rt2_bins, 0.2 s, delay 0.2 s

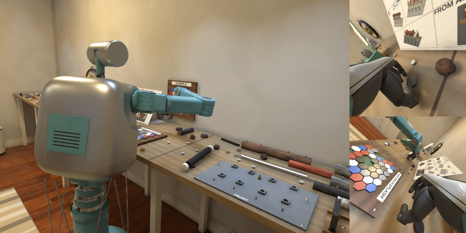R 543 -221 115, 2 4 -100, 54 84 4, 23, tips 16 21 106, 16 73 108, 6 43 74. L 748 243 5, 4 2 -100, -83 -55 -4, 23, tips 16 -20 106, 16 -73 107, 7 -43 74. Base. Camera -766 -557 446, 95 20 -22, 22 -98 5

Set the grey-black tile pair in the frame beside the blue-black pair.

0 128 128 128 128 128 128 195 128 128 128 128 128 128 128 128 128 128 128 128 128 128 128 219 128 128 128 128 130 128 128 128 128 128 128 128
